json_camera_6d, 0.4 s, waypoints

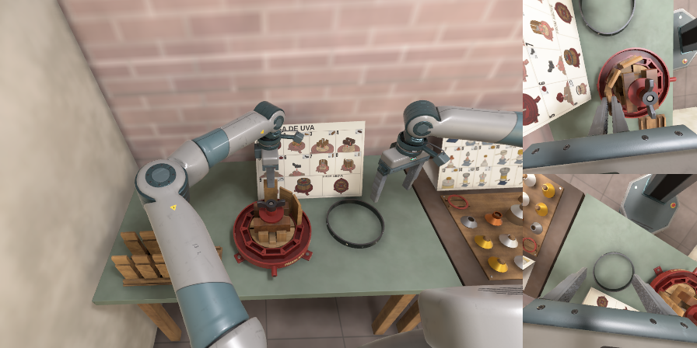R 389 51 873, 5 70 71, -93 30 -23, 108. L 31 27 969, 5 70 71, 2 71 -70, 9. Base. Camera 925, -5 -70 -71
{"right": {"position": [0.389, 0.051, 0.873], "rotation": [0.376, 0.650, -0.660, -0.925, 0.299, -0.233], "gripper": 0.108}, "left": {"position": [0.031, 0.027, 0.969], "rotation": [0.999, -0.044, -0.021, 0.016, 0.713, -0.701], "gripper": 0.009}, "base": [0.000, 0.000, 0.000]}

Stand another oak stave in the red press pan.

{"right": {"position": [0.390, 0.051, 0.873], "rotation": [0.376, 0.650, -0.660, -0.925, 0.299, -0.233], "gripper": 0.108}, "left": {"position": [0.031, 0.035, 0.976], "rotation": [0.999, -0.044, -0.021, 0.017, 0.713, -0.701], "gripper": 0.000}, "base": [0.000, 0.000, 0.000]}
